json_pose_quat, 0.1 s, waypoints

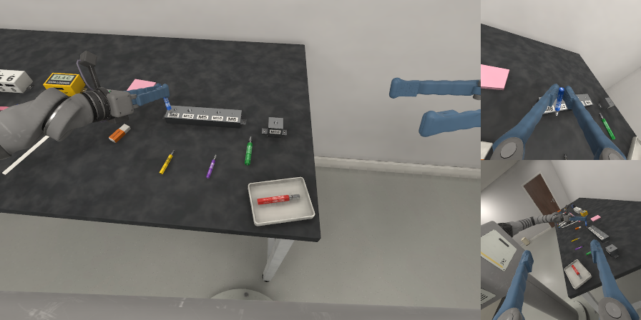R 387 -248 295, 9 98 -19, 92 -15 -35, 124. L 606 226 118, 75 -54 -39, -44 -84 31, 9. Camera 91 2 565, 56 2 -83, 3 -100 0
{"right": {"position": [0.387, -0.248, 0.295], "rotation": [0.506, -0.656, -0.409, -0.384], "gripper": 0.124}, "left": {"position": [0.606, 0.226, 0.118], "rotation": [0.256, 0.826, -0.116, 0.488], "gripper": 0.009}}

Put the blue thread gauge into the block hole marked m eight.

{"left": {"position": [0.621, 0.221, 0.124], "rotation": [0.247, 0.761, -0.238, 0.551], "gripper": 0.005}}
